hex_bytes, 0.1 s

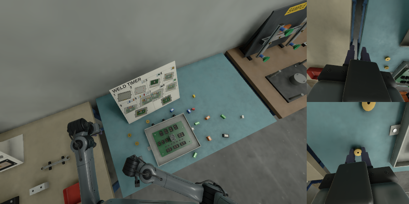R -100 844 -73, 0 100 0, 91 0 42, 22. L -344 778 97, 0 100 0, 94 0 35, 22. Base. Camera 1714, 0 93 36, 100 0 0

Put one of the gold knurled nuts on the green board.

7F4818780800800800DDF800800800800800800C33800800800
